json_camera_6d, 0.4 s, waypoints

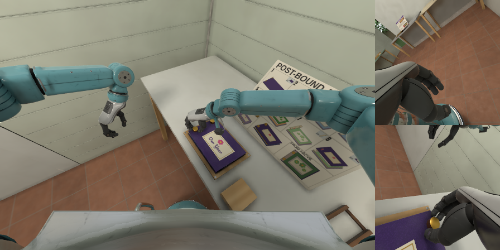R 36 17 574, 1 58 82, -90 -35 26, 27, tips 16 25 124, 24 67 125, 6 68 125. L -287 15 524, 0 59 81, 52 -69 50, 33, tips 15 -23 124, 24 -70 125, 7 -71 126. Base. Head 0 54. Camera 1362, 0 -58 -81
{"right": {"position": [0.036, 0.017, 0.574], "rotation": [-0.434, 0.738, -0.517, -0.901, -0.348, 0.260], "gripper": 0.027, "thumb": [0.016, 0.025, 0.124], "index": [0.024, 0.067, 0.125], "middle": [0.006, 0.068, 0.125]}, "left": {"position": [-0.287, 0.015, 0.524], "rotation": [-0.856, -0.417, 0.305, 0.517, -0.695, 0.500], "gripper": 0.033, "thumb": [0.015, -0.023, 0.124], "index": [0.024, -0.070, 0.125], "middle": [0.007, -0.071, 0.126]}, "base": [0.000, 0.000, 0.000], "head": [0.001, 0.948]}

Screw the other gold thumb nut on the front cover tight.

{"right": {"position": [0.035, 0.017, 0.574], "rotation": [0.145, 0.806, -0.573, -0.989, 0.121, -0.080], "gripper": 0.029, "thumb": [0.015, 0.025, 0.124], "index": [0.024, 0.068, 0.125], "middle": [0.006, 0.068, 0.125]}, "left": {"position": [-0.287, 0.015, 0.524], "rotation": [-0.856, -0.417, 0.305, 0.517, -0.694, 0.500], "gripper": 0.033, "thumb": [0.015, -0.023, 0.124], "index": [0.024, -0.070, 0.125], "middle": [0.007, -0.071, 0.126]}, "base": [0.000, 0.000, 0.000], "head": [0.002, 0.948]}
